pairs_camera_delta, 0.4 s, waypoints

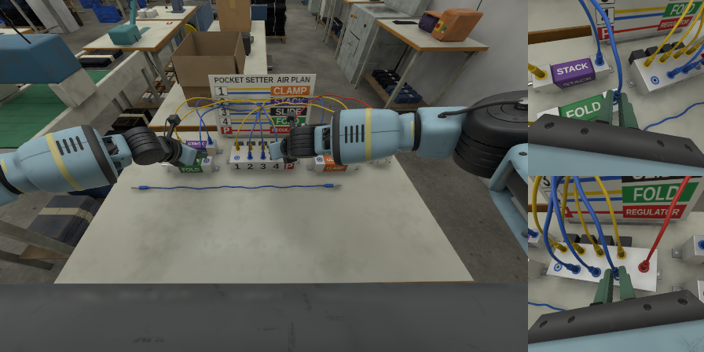R 49 -88 639, -23 -4 97, 94 -27 21, 12. L -217 -77 631, 34 -3 94, 87 39 -30, 11. Base. Head 0 52. Camera 1338, 0 -62 -79

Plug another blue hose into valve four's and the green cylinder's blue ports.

R: position x=+2 y=+18 z=+24 rotation rx=-1.9 ry=+0.4 rz=-0.4 grip=-12 | L: position x=-3 y=+20 z=+25 rotation rx=-2.5 ry=-1.1 rz=+0.4 grip=-10 | base forward=+0 left=+0 turn_left=+0.0
